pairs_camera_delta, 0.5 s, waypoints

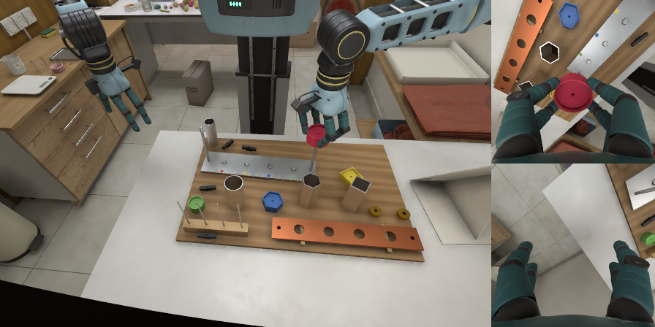R -326 -137 677, 4 64 76, 78 46 -43, 112, tips 19 -66 131, 19 66 131, -19 66 131, -19 -66 131. L 175 -72 582, 6 64 77, -50 -65 57, 36, tips 19 26 131, 19 -26 131, -19 -26 131, -19 27 131. Base. Camera 608, -4 -65 -76

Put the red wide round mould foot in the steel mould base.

R: position x=-1 y=+0 z=+0 rotation rx=-0.1 ry=+0.1 rz=-0.1 thumb thumb_x=+0 thumb_y=+0 thumb_z=+0 index index_x=+0 index_y=+0 index_z=+0 middle middle_x=+0 middle_y=+0 middle_z=+0 ring ring_x=+0 ring_y=+0 ring_z=+0 | L: position x=-200 y=-18 z=+68 rotation rx=+0.0 ry=+4.2 rz=+5.8 grip=-15 thumb thumb_x=+0 thumb_y=-12 thumb_z=-3 index index_x=+0 index_y=+20 index_z=-6 middle middle_x=+0 middle_y=+19 middle_z=-6 ring ring_x=+0 ring_y=-20 ring_z=-6 | base forward=+0 left=+0 turn_left=+0.0
